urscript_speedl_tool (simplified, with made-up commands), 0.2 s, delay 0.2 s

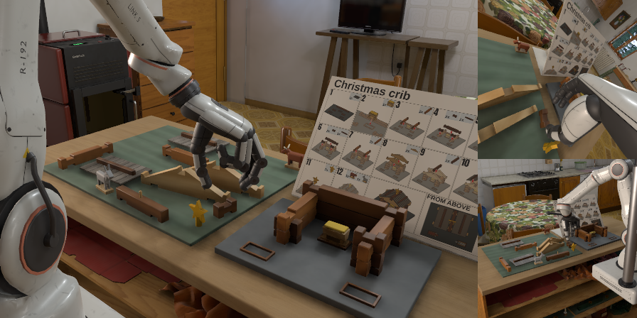R -23 412 851, 0 100 -8, 100 1 8, 57, tips 21 27 177, 34 106 178, 9 106 178, -14 57 94, -30 55 84. Base. Camera 502, 0 39 92, 100 -1 0

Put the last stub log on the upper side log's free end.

speedl(in_tool([0.004, -0.002, 0.013, -0.09, -0.09, -0.69]), a=5)
rq_move(148)
set_thumb([0.000, 0.000, 0.000])
set_index([0.000, 0.000, 0.000])
set_middle([0.000, 0.000, 0.000])
set_ring([0.000, 0.000, 0.000])
set_little([0.000, 0.000, 0.000])
set_base([0.000, 0.000, 0.00])
